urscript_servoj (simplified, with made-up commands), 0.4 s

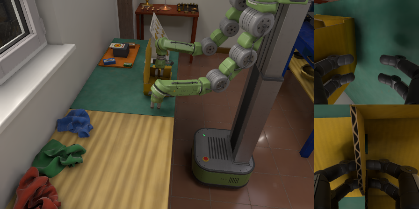R joints -10 12 16 73 40 -120 -39, 541 -119 2, 6 0 -100, 0 100 0, 0, tips 18 -10 129, 18 5 129, -18 7 129, -18 -8 129. L joints 24 8 23 68 90 -129 -56, 529 213 60, 16 -66 -74, 1 75 -66, 41, tips 19 28 131, 18 -29 131, -18 -29 131, -18 29 131. Torso joints 743. Base. Camera 420 1299 877, 7 -78 -62, -99 -11 2
right: servoj([-0.1752, 0.2114, 0.2734, 1.2672, 0.6956, -2.0869, -0.6849])
right: rq_move(255)
right: set_thumb([0.018, -0.010, 0.129])
right: set_index([0.018, 0.005, 0.129])
right: set_middle([-0.018, 0.007, 0.129])
right: set_ring([-0.018, -0.008, 0.129])
left: servoj([0.4138, 0.1357, 0.3980, 1.1851, 1.5641, -2.2575, -0.9698])
left: rq_move(172)
left: set_thumb([0.019, 0.028, 0.131])
left: set_index([0.018, -0.029, 0.131])
left: set_middle([-0.018, -0.029, 0.131])
left: set_ring([-0.018, 0.029, 0.131])
set_torso([0.743])
set_base([0.000, 0.000, 0.0000])

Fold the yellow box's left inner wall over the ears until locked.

right: servoj([-0.1748, 0.2177, 0.2603, 1.2533, 0.6874, -2.0685, -0.6964])
right: set_thumb([0.018, -0.008, 0.129])
right: set_index([0.018, 0.003, 0.129])
right: set_middle([-0.018, 0.002, 0.128])
right: set_ring([-0.018, -0.003, 0.128])
left: servoj([0.3112, 0.0264, 0.4712, 1.3123, 1.5455, -2.2009, -0.8608])
left: rq_move(144)
left: set_thumb([0.019, 0.034, 0.134])
left: set_index([0.018, -0.039, 0.135])
left: set_middle([-0.018, -0.034, 0.135])
left: set_ring([-0.018, 0.034, 0.135])
set_base([0.000, 0.000, -0.0002])
